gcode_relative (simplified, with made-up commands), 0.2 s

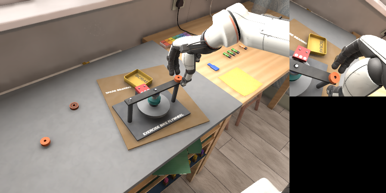R 575 40 147, 0 0 -100, 99 -15 0, 43, tips 21 34 176, 34 98 178, 9 99 178, -14 57 94, -30 55 84. Base. Camera 125 488 641, 59 -40 -70, -50 -86 7

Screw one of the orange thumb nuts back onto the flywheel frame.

G91 G1 X0.5 Y-0.2 Z0.8 A0.0 B-0.2 C4.6 S43.4
